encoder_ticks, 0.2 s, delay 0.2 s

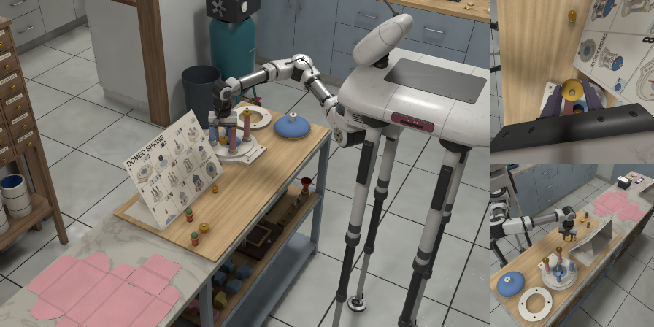R joints 34 108 -89 101 -71 87 -54, 715 153 182, -1 0 -100, 86 51 0, 38. Torso joints 667. Base. Camera -306 1683 1477, 41 -68 -61, -86 -52 0
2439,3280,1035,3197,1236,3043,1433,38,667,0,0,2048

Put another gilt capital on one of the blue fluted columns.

2446,3285,1041,3002,1237,3113,1244,0,667,0,0,2048
